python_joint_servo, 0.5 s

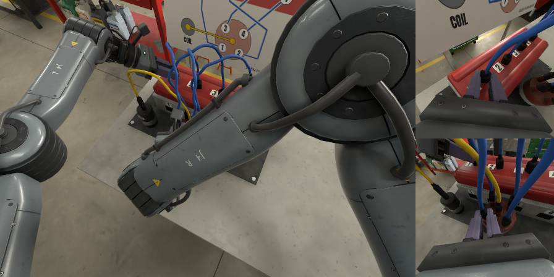R joints 126 -16 -125 110 -71 -22 41, 507 27 148, 79 -9 -61, -11 -99 0, 14. L joints 93 7 -107 27 -45 60 -128, 720 24 170, 5 -79 -61, -100 -6 1, 22. Torso joints 403. Base. Head -10 64. Camera 222 -11 636, 43 -8 -90, -17 -98 0
right.servo_j([2.195, -0.272, -2.180, 1.921, -1.238, -0.386, 0.712])
right.gripper.move(0.014)
left.servo_j([1.615, 0.117, -1.866, 0.473, -0.782, 1.040, -2.241])
left.gripper.move(0.022)
torso.move(0.403)
base.move(0.000, 0.000, 0.000)
head.move(-0.175, 1.116)

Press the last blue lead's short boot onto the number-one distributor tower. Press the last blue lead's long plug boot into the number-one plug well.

right.servo_j([2.176, -0.276, -2.195, 1.914, -1.224, -0.398, 0.711])
right.gripper.move(0.000)
left.servo_j([1.578, 0.104, -1.859, 0.449, -0.781, 1.021, -2.270])
left.gripper.move(0.000)
torso.move(0.402)
head.move(-0.177, 1.116)
